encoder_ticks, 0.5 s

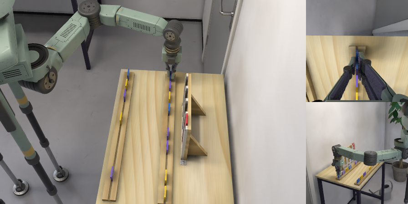R joints -49 97 91 90 82 89 -108, 782 36 53, 0 0 -100, 92 -38 0, 5. Torso joints 618. Base. Camera 368 -939 1156, 20 59 -78, 95 -32 0
1492,3157,3088,3072,2985,3056,815,5,618,0,0,2048

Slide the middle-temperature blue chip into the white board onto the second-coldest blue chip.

1488,3203,3046,3066,2939,3098,818,0,618,0,0,2048
